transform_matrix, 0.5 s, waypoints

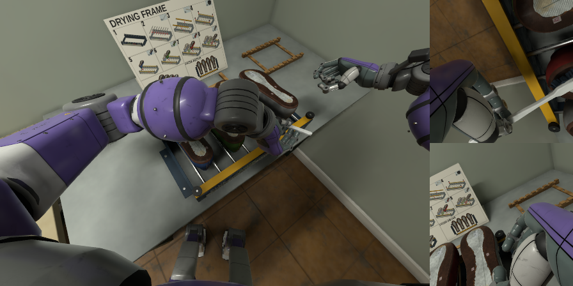R 544 -261 192, -13 81 -57, 99 12 -5, 13, tips 17 27 107, 17 67 108, 6 44 74, -10 40 66. L 372 -159 189, 61 -75 -27, 51 11 85, 0, tips 15 -38 124, 21 -52 125, 5 -53 125, -13 -53 121. Base. Head 6 63. Camera 132 7 535, 45 5 -89, 10 -100 0
right matrix: -0.026 0.991 -0.128 0.544 0.576 0.119 0.809 -0.261 0.817 -0.053 -0.574 0.192; gripper: 0.013; thumb: 0.017 0.027 0.107; index: 0.017 0.067 0.108; middle: 0.006 0.044 0.074; ring: -0.010 0.040 0.066
left matrix: 0.609 0.511 0.606 0.372 0.654 0.108 -0.749 -0.159 -0.448 0.853 -0.269 0.189; gripper: 0.000; thumb: 0.015 -0.038 0.124; index: 0.021 -0.052 0.125; middle: 0.005 -0.053 0.125; ring: -0.013 -0.053 0.121
base: 0.000 0.000 0.000
head: 0.100 1.099

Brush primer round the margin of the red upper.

right matrix: -0.026 0.991 -0.128 0.544 0.575 0.119 0.809 -0.261 0.817 -0.053 -0.574 0.193
left matrix: 0.627 0.518 0.582 0.361 0.636 0.091 -0.767 -0.181 -0.450 0.851 -0.272 0.189; thumb: 0.020 -0.073 0.105; index: 0.019 -0.030 0.113; middle: 0.005 -0.044 0.121; ring: -0.012 -0.047 0.118
head: 0.100 1.098
